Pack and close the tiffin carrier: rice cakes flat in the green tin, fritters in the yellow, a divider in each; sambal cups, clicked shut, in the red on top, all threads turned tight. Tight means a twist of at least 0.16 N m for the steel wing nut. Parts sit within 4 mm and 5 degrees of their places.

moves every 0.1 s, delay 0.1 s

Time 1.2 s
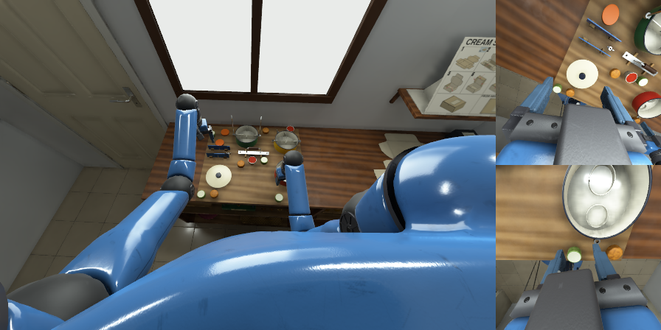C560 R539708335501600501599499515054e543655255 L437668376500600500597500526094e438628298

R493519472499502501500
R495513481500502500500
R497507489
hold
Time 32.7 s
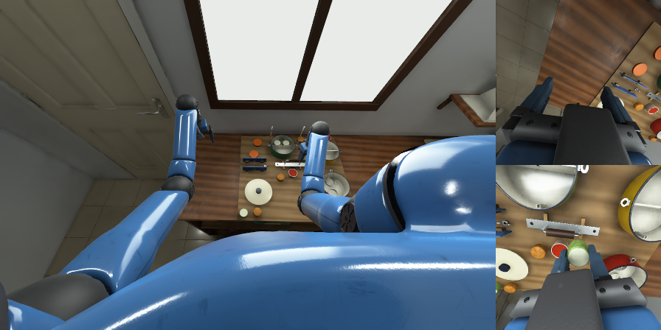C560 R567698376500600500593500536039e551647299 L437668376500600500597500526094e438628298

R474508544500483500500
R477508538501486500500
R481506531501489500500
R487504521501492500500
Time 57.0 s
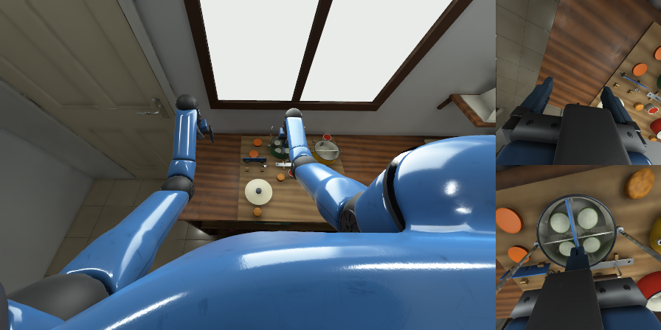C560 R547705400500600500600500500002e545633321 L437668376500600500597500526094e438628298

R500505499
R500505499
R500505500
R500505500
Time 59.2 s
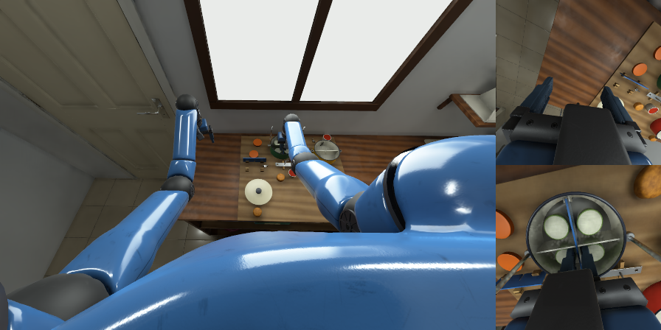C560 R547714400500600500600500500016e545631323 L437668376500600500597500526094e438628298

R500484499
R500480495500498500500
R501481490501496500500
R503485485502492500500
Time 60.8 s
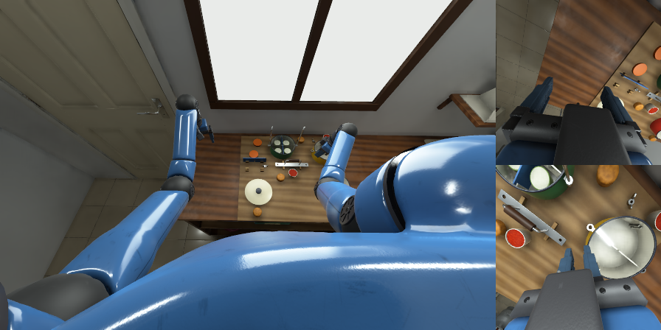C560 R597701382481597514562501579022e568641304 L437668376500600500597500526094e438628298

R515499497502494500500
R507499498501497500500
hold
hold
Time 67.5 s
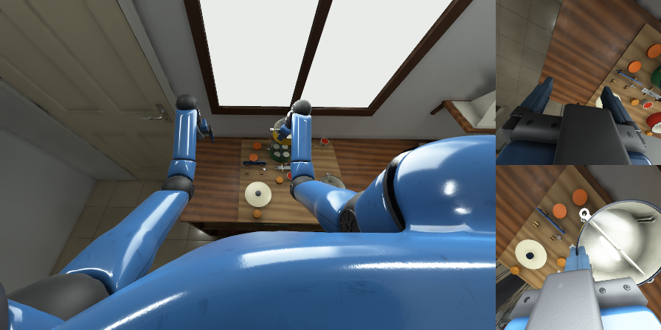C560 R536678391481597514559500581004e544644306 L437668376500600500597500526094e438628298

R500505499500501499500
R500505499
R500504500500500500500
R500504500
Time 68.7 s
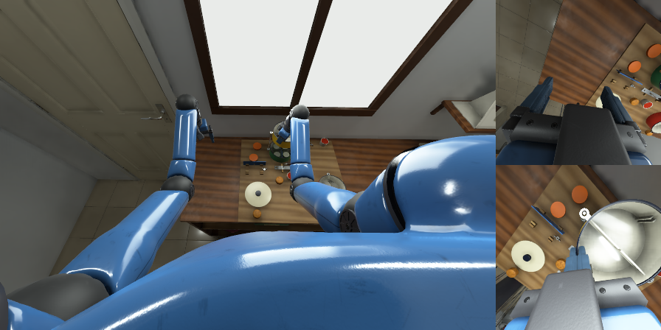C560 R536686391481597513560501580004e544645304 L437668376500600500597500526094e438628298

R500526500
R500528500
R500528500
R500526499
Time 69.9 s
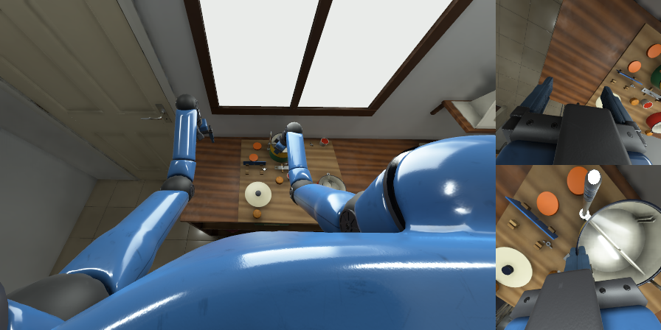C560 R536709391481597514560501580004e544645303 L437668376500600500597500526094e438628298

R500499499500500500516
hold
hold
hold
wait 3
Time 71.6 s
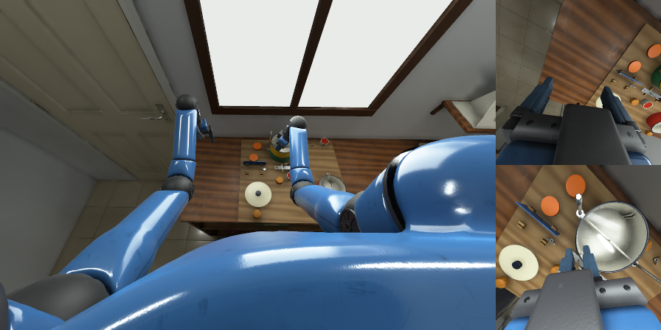C560 R540696390482597516566500575020e546646301 L437668376500600500597500526094e438628298

R531472493501519501536
R537470492501523501500
R539468491501525500500
R538468491501524500500
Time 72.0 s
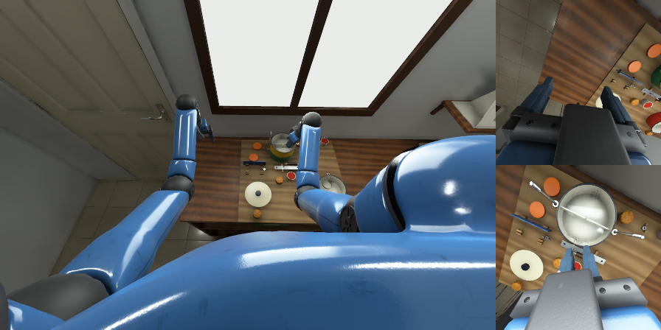C560 R555683387488597523587500549025e549648298 L437668376500600500597500526094e438628298

R535471492501522500500
R529476493500518501500
R523481495500514501500
R517487497500510500500
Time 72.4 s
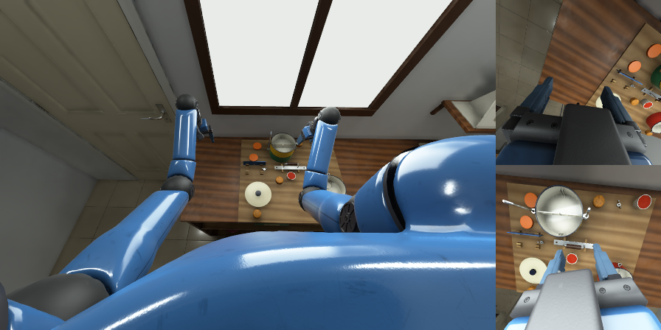C560 R568672384493596526597501522056e553647297 L437668376500600500597500526094e438628298

R511491498500507499500
R505495499
R501498499
R500500499500500500500
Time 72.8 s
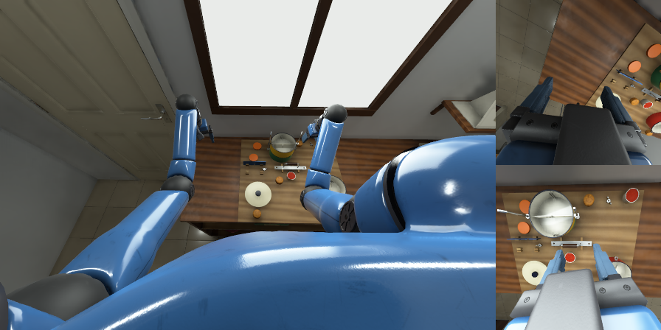C560 R571669383496596527599500516056e554647298 L437668376500600500597500526094e438628298

hold
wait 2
R500501500 L500501499
R500505500e500506500 L500505499e500506500
R499511500e500513500 L500512500e500513500
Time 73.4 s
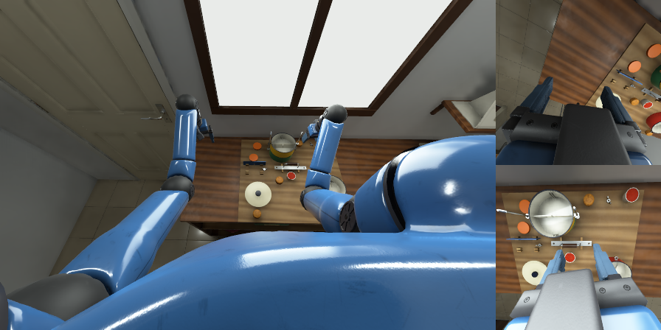C560 R571670383496596527599500516056e554648298 L437668376500600500597500526094e438629298

R499518500e500519500 L500518500e500518500
R500522500e500521499 L500522501e500520500
R500526500e500522498 L500525500e500522499
R500524500e500521499 L500524500e500522499
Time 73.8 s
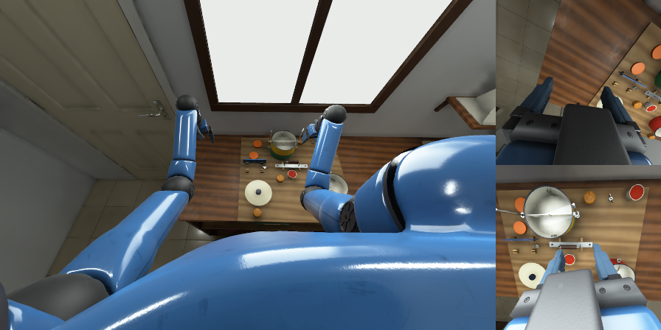C560 R571671383496596527599500516056e553649297 L437669376500600500597500526094e438630298

R500521500e500521499 L500522499e500521500
R500519500e500520500 L500520499e500520500
R500520499e500520500 L500520499e500520500
R500519500e500520500 L500518500e500520500
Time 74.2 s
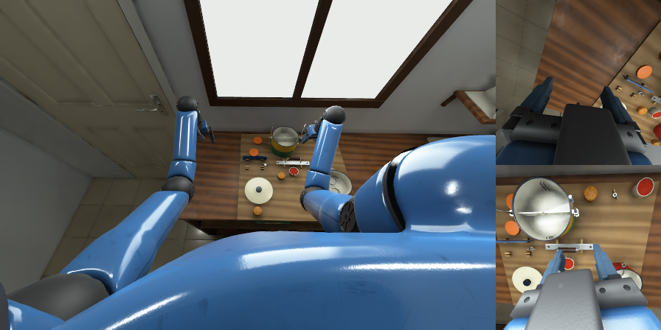C560 R571671383496596527599500516056e553649297 L437670376500600500597500526094e438630298

R500519500e500520500 L500518500e500520500
R500519500e500520500 L500519500e500520500
R500520500e500520500 L500521500e500520500
R500520500e500520500 L500521500e500520500
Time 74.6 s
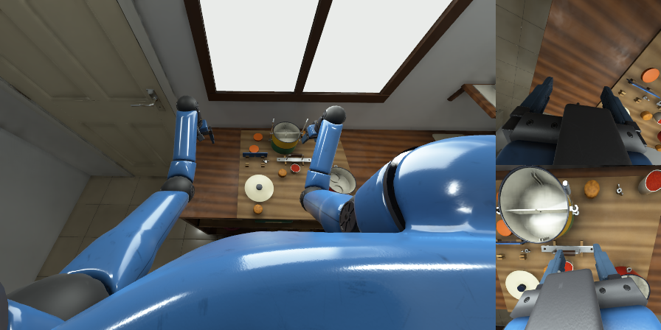C560 R571671383496596527599500516056e553649297 L437670376500600500597500526094e438630298

R500519499e500520500 L500519500e500520500
R500519499e500520500 L500518500e500520500
R500518500e500520500 L500517500e500520500
R500514500e501519502 L500514499e500519501
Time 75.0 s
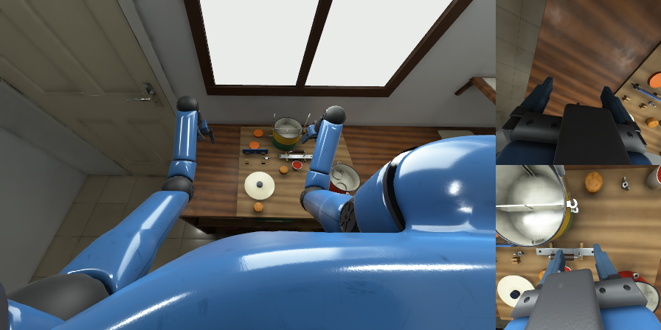C560 R571671383496596527599500516056e553649297 L437670376500600500597500526094e438629298

R500508500e501513502 L500509499e500514501
L500503500
hold
hold
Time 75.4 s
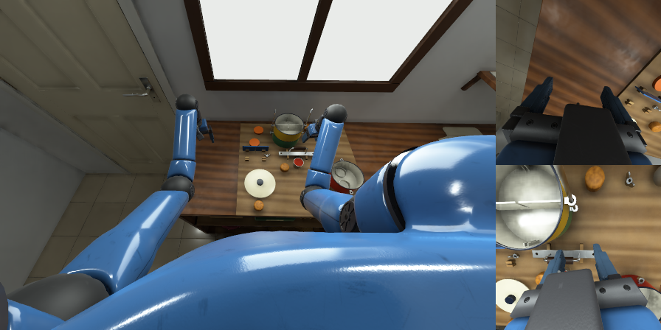C560 R571669383496596527599500516056e554647298 L437668376500600500597500526094e438628298

hold
hold
R505499505
R510498511
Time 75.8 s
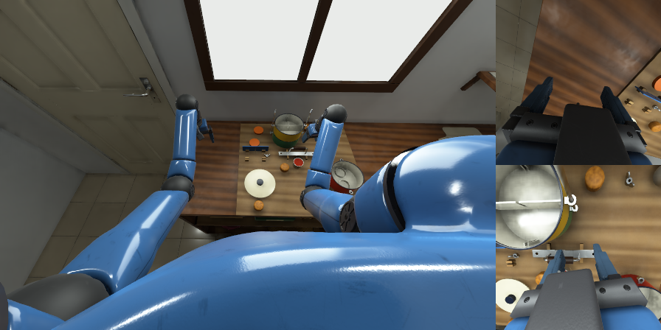C560 R571670383496596527599500516056e554647299 L437668376500600500597500526094e438628298

R517496519
R523494526
R529493533
R533493538
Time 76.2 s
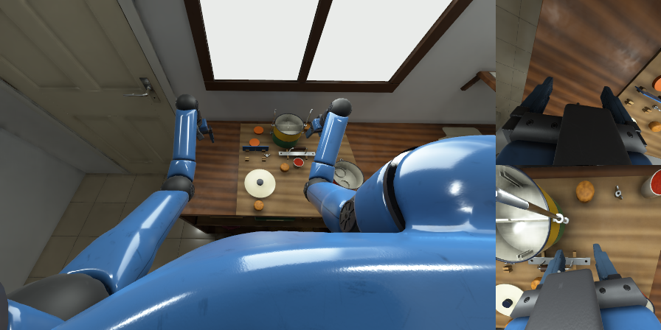C560 R580668393495596527599500516056e560640309 L437668376500600500597500526094e438628298

R535492540
R534491539
R530492536
R524494533
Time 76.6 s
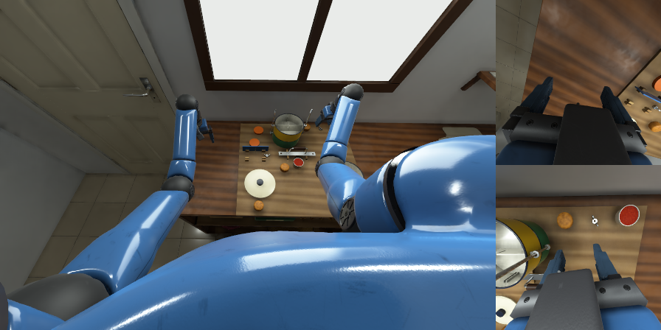C560 R593665408495596526599501516056e567629321 L437668376500600500597500526094e438628298

R512496528
R500498521
R485502513
R473506507
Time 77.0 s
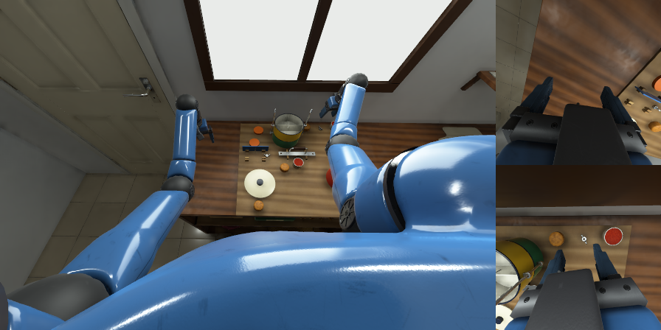C560 R598663421495596526599501516056e571615331 L437668376500600500597500526094e438628298

R465513502
R464519499
R472526498
R484528499
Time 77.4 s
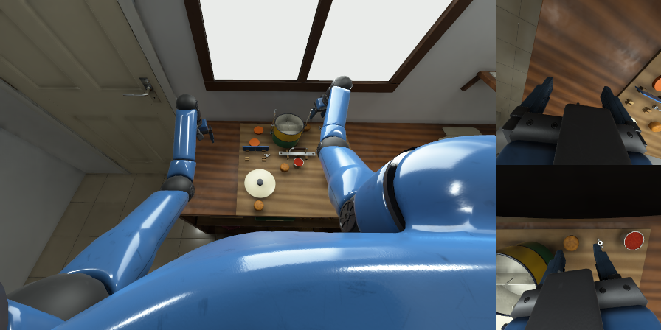C560 R583670422496596527599500516056e563621330 L437668376500600500597500526094e438628298

R494524500
R498516500
R500508499501500500500
hold
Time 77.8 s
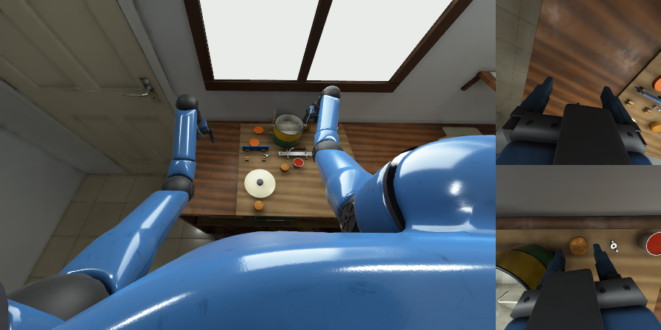C560 R580679422496596527599500516056e562622329 L437668376500600500597500526094e438628298

hold
hold
R500507501
R500515503
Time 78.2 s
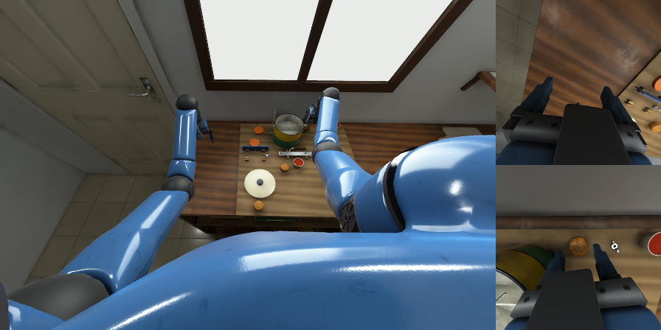C560 R581680422496596527599500516056e562622329 L437668376500600500597500526094e438628298

R499519503
R499520503
R499518503
R500514502
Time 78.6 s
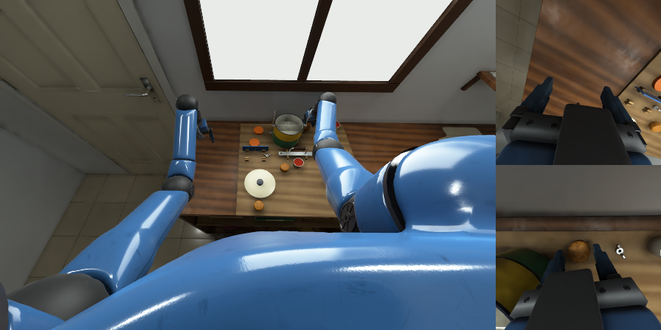C560 R580689423496596527599500516056e562619331 L437668376500600500597500526094e438628298

R500508500
hold
hold
R500499500500500500485
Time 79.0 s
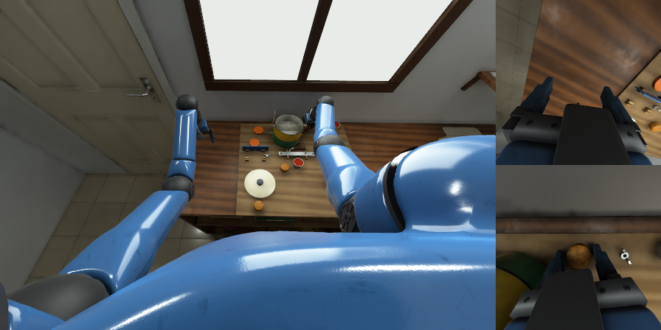C560 R580692424496596527599500516056e562618332 L437668376500600500597500526094e438628298

hold
hold
hold
hold
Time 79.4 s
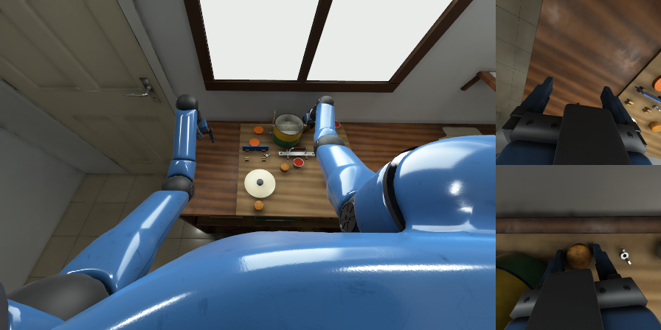C560 R580692424496596527599500516051e562618332 L437668376500600500597500526094e438628298

hold
hold
hold
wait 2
R501493499
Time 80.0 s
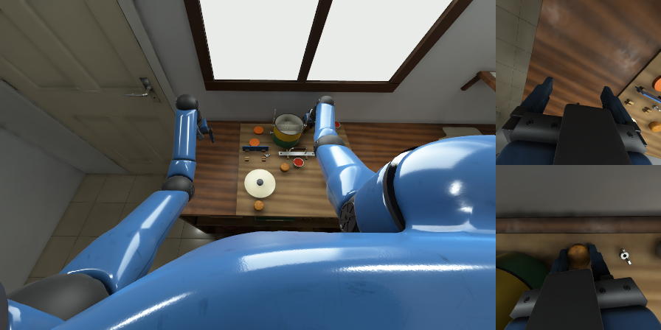C560 R580692424496596527599500516042e562618332 L437668376500600500597500526094e438628298

R503486497
R509483491
R515481484
R521477476
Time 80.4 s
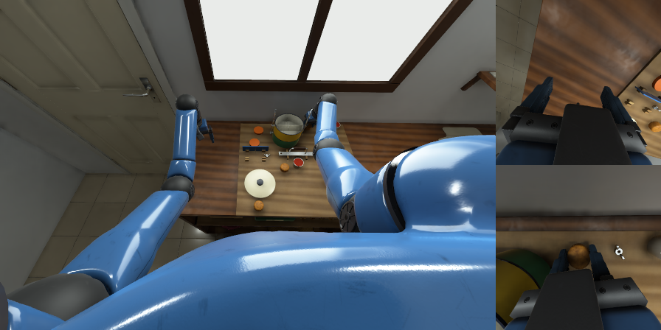C560 R583686421496596527599500516042e563624327 L437668376500600500597500526094e438628298

R526472471
R523468466499500501500
R516466462
R505467459498500500500
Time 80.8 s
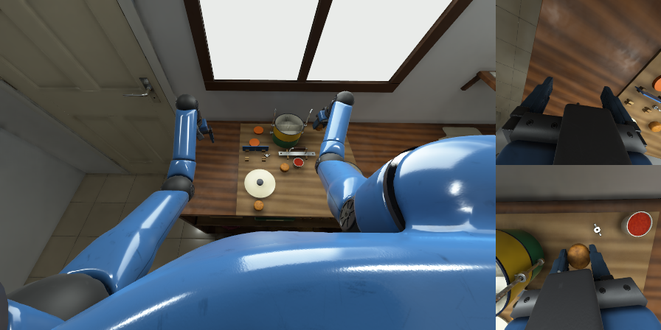C560 R593673408495596527599500516042e566632317 L437668376500600500597500526094e438628298

R495470459
R488480465498500500500
R487491470498500500500
R489507477498500500500
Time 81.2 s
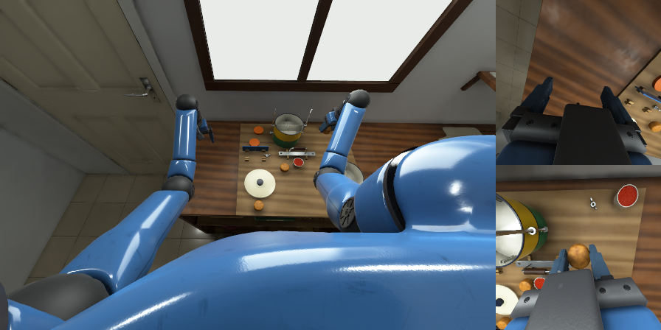C560 R591663393496596526599500516042e564638311 L437668376500600500597500526094e438628298

R492521484498500500500
R495530491
R497532496
R499527498
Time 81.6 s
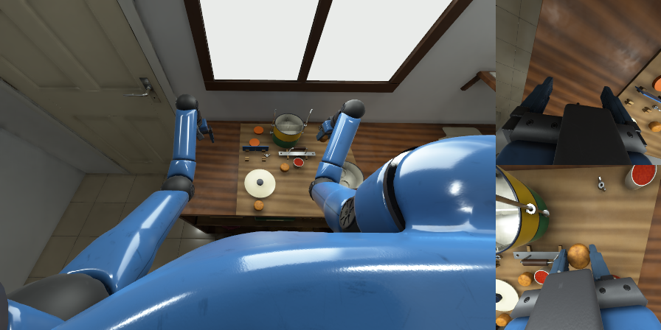C560 R587672385496597524599500516042e560644302 L437668376500600500597500526094e438628298

R500518499
R500508499
R500502500
hold
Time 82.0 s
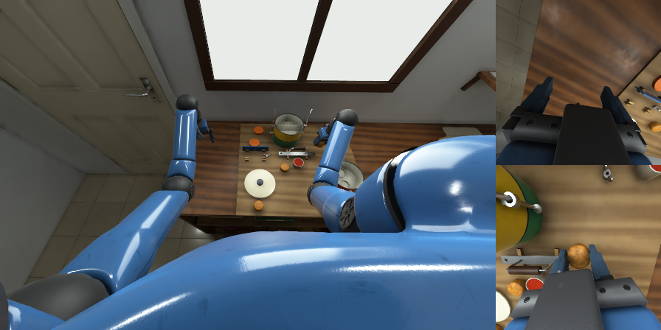C560 R587679385496597524599501516042e560645300 L437668376500600500597500526094e438628298

hold
hold
R500495500e500496500 L500496500e500496500
R500488500e500490500 L500489500e500490500
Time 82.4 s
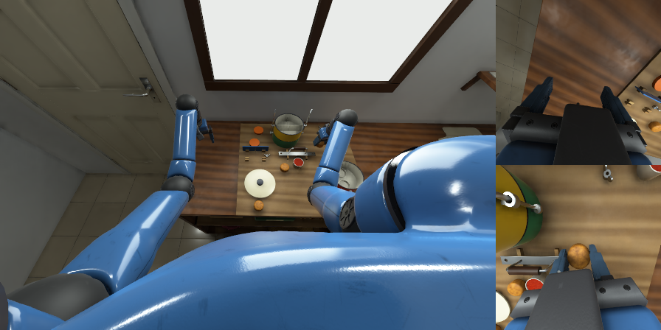C560 R587679385496597524599500516042e560645300 L437668376500600500597500526094e438628298

R500482499e500483500 L500482499e500483500
R500477499e500479501 L500476499e500479500
R500473499e501478501 L500473499e500478501
R500474500e501479501 L500475500e500479501
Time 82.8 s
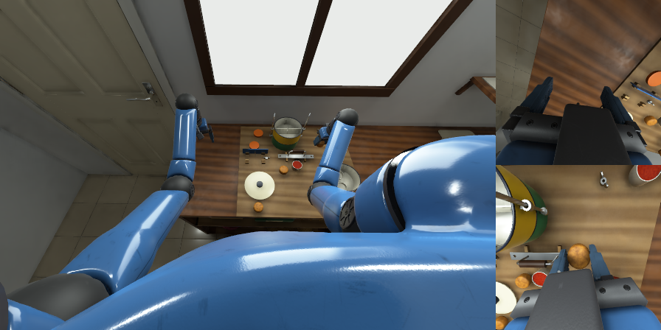C560 R587677385496597524599501516042e560645301 L437666376500600500597500526094e438628299

R500478500e500480501 L500479500e500480501
R500481500e500480500 L500481500e500480500
R500481500e500480500 L500481500e500480500
R500480500e500480500 L500480500e500480500
